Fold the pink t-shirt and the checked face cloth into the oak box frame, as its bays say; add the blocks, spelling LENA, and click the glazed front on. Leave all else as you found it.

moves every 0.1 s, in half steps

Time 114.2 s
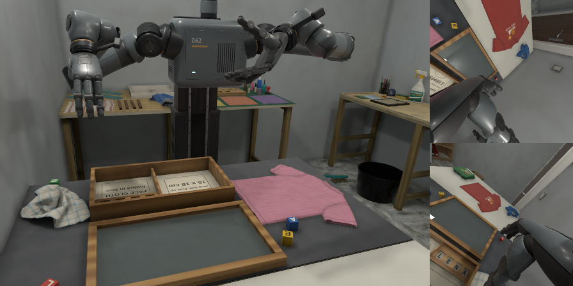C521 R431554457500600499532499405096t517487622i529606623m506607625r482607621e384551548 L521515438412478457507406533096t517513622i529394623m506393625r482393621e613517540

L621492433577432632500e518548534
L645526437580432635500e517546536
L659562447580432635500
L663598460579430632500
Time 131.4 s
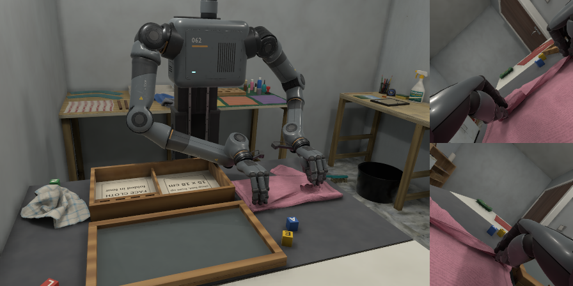C521 R548627469517586451528448419000t515539624i524549625m506551625r487548621e444584521 L596627502517586451473552581000t516461625i524447626m506449626r487452621e599563624

R499498502507500504500t502498498i501509501m500510500r499517502 L499498502508500502500t501503498i501492500m500488499r498480502
R498498501508500502500t502484500i502519501m500515500r498521501 L498498501507500504500t501516499i502483499m500483500r498480500
R498498501508500502500t502483500i502516499m500513499r499514500 L497498503507500504500t500521499i502483499m500486499r499487499
R499498502508500502500t501485500i502516498m500511500r499507498 L499498504508502502500t500517500i501487499m500488499r499493498
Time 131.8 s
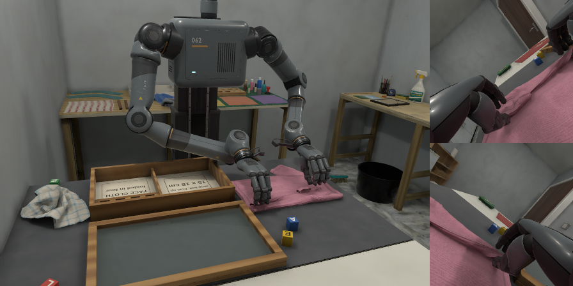C521 R547627470515589456529454416022t517526624i525564625m506565624r486567622e444584521 L596627503515589456471546584027t517475623i526431625m506433625r486432622e601561624

R499496502508500502500t500495500i501508499r500504499 L499496502506502502500t500507500r500495499
R499498502505500503500 L499498502506500502500i500499500m500496500
R499498502505500503500 L498498501508500502500
R499496502508500502500 L498498501508500502500
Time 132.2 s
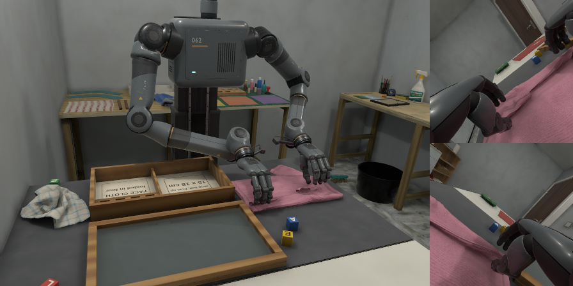C521 R547626470513591461530458414031t517523624i526570625m506570624r485570621e444584521 L595626503513591461471541586034t517479623i526428625m506428624r485428621e604559623

R499498502508500502500 L499498504508500502500
R499498502508500502500 L497498503508500502500
R499498502
L500500500
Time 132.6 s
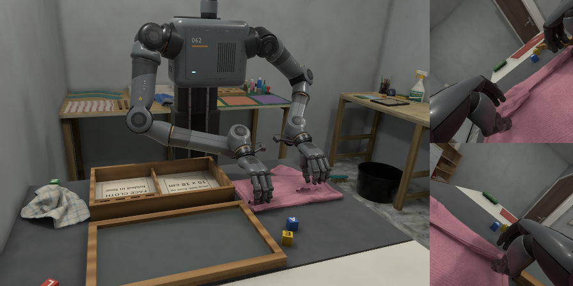C521 R547626471512593465530463412030t517523624i526570625m506570624r485570621e444584521 L595626504512593464471538588034t517479623i526428625m506428624r485428621e606557621

hold
R500500500
Rt500502500i500498500m500498500r500498500
R500500500504500501500t500506499m500499500r501494500 L499500496505500503500
R501500498507500504500t500502500m500498500r500498500 L499500489511500505500
R501500498511500505500e504496491 L498500485517500507500
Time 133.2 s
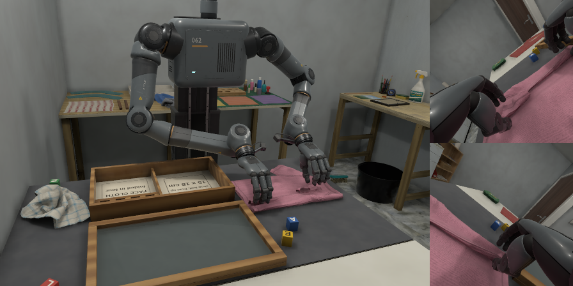C521 R547626471511594467530465411025t517527623i525568625m506569624r486567621e445584521 L595626503510594468470534589034t517479623i526428625m506428624r485428621e608556619

R501500498515500506500 L498500483523500508500
R499502502519500507500 L498500483527500509500
R499500504521500508500 L497502487529500510500
R498500506521500508500 L496502491530500510500
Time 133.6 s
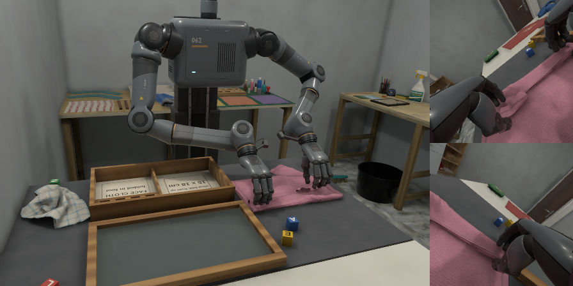C521 R547627472507598480532479408026t517526624i525568625m506568624r486568621e447583520 L595627501504599486468514594034t517479623i526428625m506428624r485428621e616551608

R496500507521500508500 L497504495530500510500
R495500511523500508500 L495504505527500509500
R493500517523500508500 L492504516523500508500
R491500527521500508500 L487504534519500507500
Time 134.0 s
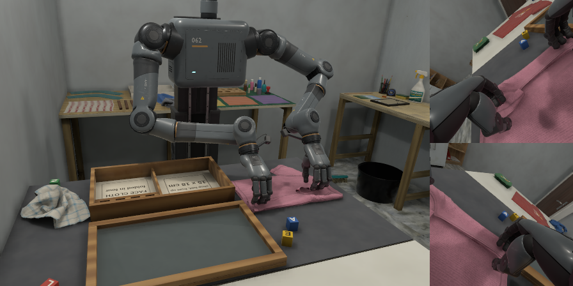C521 R546627475501600497532496405026t517526624i525568625m506568624r486568621e449583520 L593628502498600506468493595034t517479623i526428625m506428624r485428621e620546601

R489500534517500507500 L484504545514500504500
R486498538514500504500e494502507 L483502549508500502500
R486496538508500502500 L483500547
R486498538 L484500543
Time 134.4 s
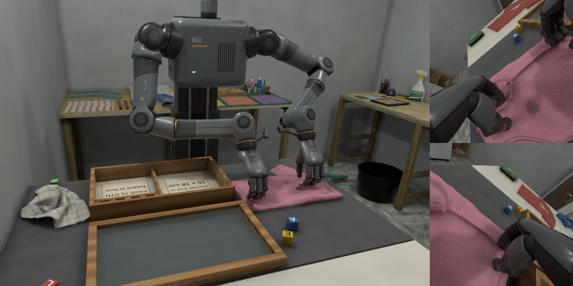C521 R543627482498600506532507406026t517526624i525568625m506568624r486568621e447584522 L591628511496599513468487594034t517479623i526428625m506428624r485428621e621542605

R486498538501500502500 L484500543498500499500
R488494536500500500500 L486494544494500498500e500472531
R489490534496500499500 L488486544490500497500
R488488536492500498500 L486478544489500495500
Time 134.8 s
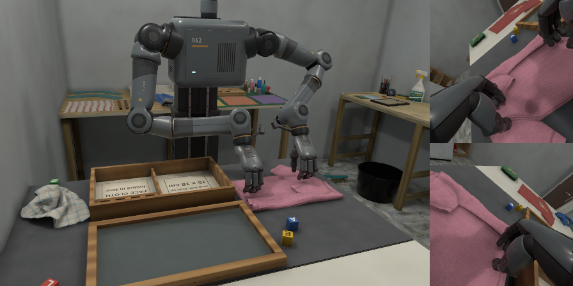C521 R541626490498600506532507406026t517526624i525568625m506568624r486568621e444586526 L587627521497599510468490594034t517479623i526428625m506428624r485428621e620537612

R489488534493500496500 L487476542489500495500
R489492534494500498500 L487482542490500497500
R489494532494500498500 L487490542490500497500
R489496534e485502510 L484496543
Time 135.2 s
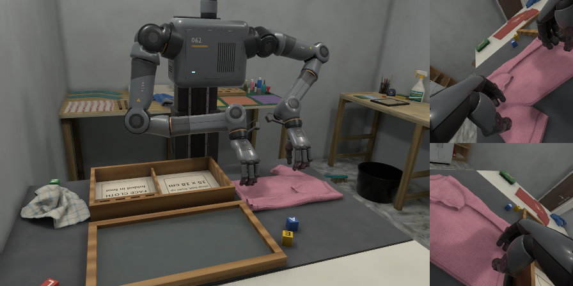C521 R538624497500600501532501405026t517526624i525568625m506568624r486568621e440587530 L585623530499600502468498595034t517479623i526428625m506428624r485428621e619530620

R487500534e487502509 L486502544
R490502530e489502511 L485508540
R491502527 L487510534
R492502521 L491510527
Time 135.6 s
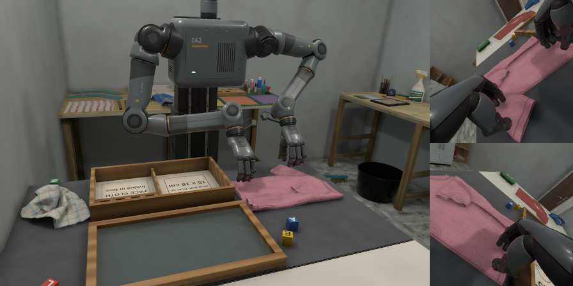C521 R536624505500600500533500405026t517526624i525568625m506568624r486568621e438587532 L581624539500600500468500595034t517479623i526428625m506428624r485428621e617527624

R494502515 L494510521
L497506512
hold
hold
